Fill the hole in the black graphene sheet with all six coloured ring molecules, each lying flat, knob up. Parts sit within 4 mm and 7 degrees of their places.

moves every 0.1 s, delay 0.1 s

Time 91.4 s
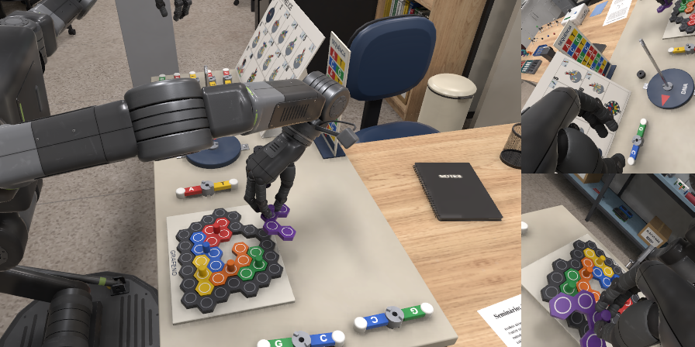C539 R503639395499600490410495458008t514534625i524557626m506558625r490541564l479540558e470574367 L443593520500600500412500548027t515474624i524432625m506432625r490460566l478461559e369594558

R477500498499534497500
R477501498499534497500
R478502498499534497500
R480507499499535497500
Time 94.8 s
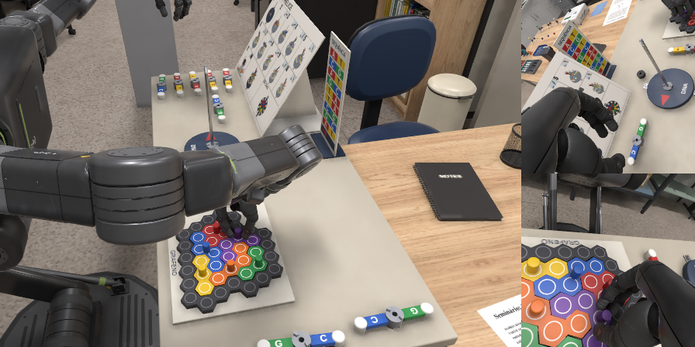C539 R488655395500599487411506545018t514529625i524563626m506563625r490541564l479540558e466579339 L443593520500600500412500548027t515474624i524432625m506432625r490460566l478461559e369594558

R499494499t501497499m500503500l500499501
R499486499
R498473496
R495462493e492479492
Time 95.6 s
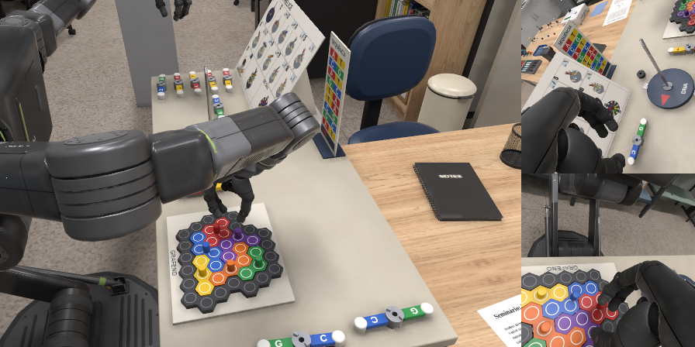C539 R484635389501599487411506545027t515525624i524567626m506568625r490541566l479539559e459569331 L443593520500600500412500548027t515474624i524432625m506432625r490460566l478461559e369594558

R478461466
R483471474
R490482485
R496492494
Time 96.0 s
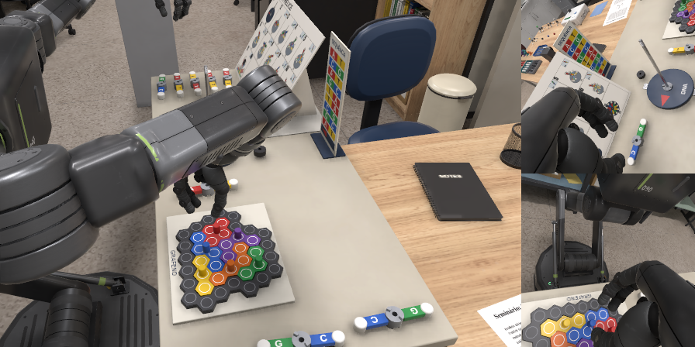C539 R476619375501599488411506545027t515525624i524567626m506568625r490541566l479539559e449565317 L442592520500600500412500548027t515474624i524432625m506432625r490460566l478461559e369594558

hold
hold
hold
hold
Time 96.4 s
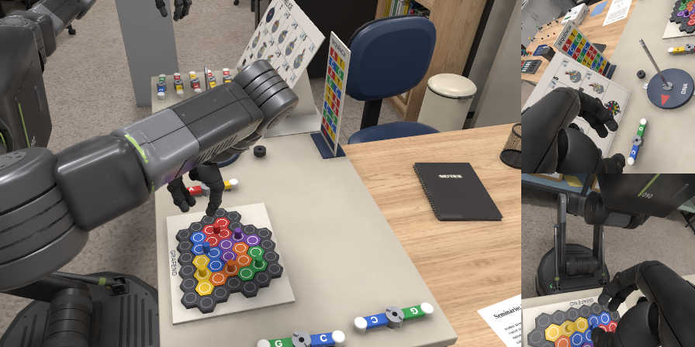C539 R475618374500599487411506545027t515525624i524567626m506568625r490541566l479539559e448565316 L443593520500600500412500548027t515474624i524432625m506432625r490460566l478461559e369594558

hold
hold
hold
hold
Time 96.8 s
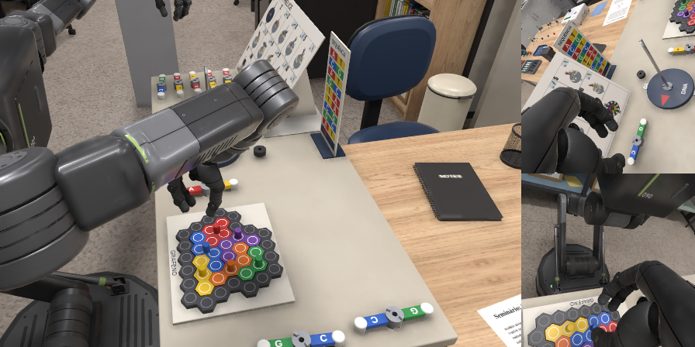C539 R475618374500599487411506545027t515525624i524567626m506568625r490541566l479539559e448565316 L443593520500600500412500548027t515474624i524432625m506432625r490460566l478461559e369594558

hold
hold
hold
hold
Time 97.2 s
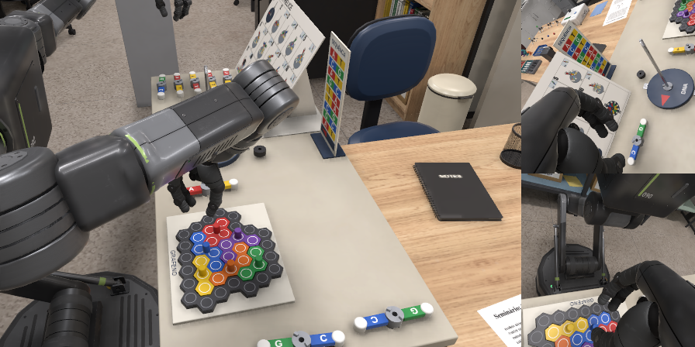C539 R475618374500599487411506545027t515525624i524567626m506568625r490541566l479539559e448565316 L443593520500600500412500548027t515474624i524432625m506432625r490460566l478461559e369594558

done
